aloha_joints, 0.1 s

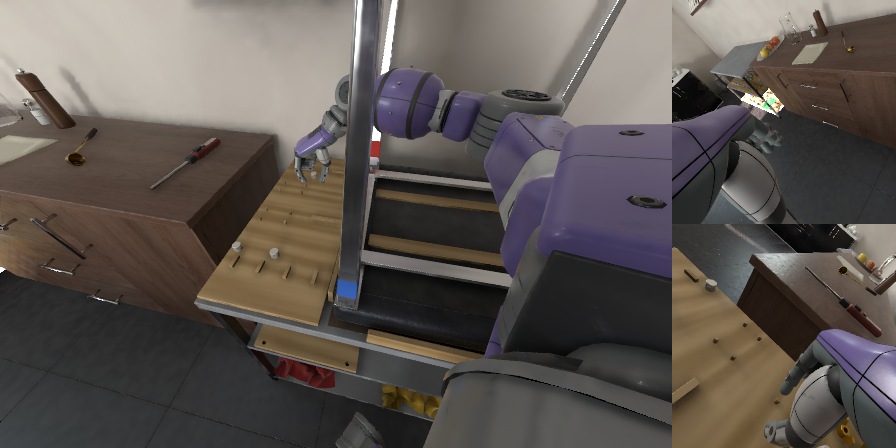R joints 111 75 -77 80 111 -60 -44, 557 -415 70, 0 0 -100, 76 65 0, 19, tips 15 23 124, 15 70 126, 6 44 74, -10 40 66. L joints 37 121 39 81 115 -92 11, 434 408 466, 0 0 -100, -100 0 0, 96, tips 15 12 123, 21 -106 124, 4 -106 125, -13 -107 122. Torso joints 270. Base. Head -50 45. Camera 178 -62 411, 45 -54 -71, -77 -64 0
[0.637, 2.113, 0.676, 1.416, 2.000, -1.606, 0.188, 1.00, 0.015, 0.012, 0.123, 0.021, -0.106, 0.124, 0.004, -0.106, 0.125, -0.013, -0.107, 0.122, 1.942, 1.313, -1.336, 1.397, 1.937, -1.041, -0.761, 0.20, 0.015, 0.023, 0.124, 0.015, 0.070, 0.126, 0.006, 0.044, 0.074, -0.010, 0.040, 0.066, 0.270, 0.000, 0.000, 0.000, -0.872, 0.787]

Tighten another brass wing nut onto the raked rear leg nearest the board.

[0.637, 2.114, 0.676, 1.415, 2.001, -1.606, 0.187, 1.00, 0.015, 0.012, 0.123, 0.021, -0.106, 0.124, 0.004, -0.106, 0.125, -0.013, -0.107, 0.122, 1.961, 1.184, -1.333, 1.171, 1.822, -0.986, -0.602, 0.19, 0.015, 0.024, 0.124, 0.015, 0.070, 0.125, 0.006, 0.044, 0.074, -0.010, 0.040, 0.066, 0.270, 0.000, 0.000, 0.000, -0.871, 0.787]
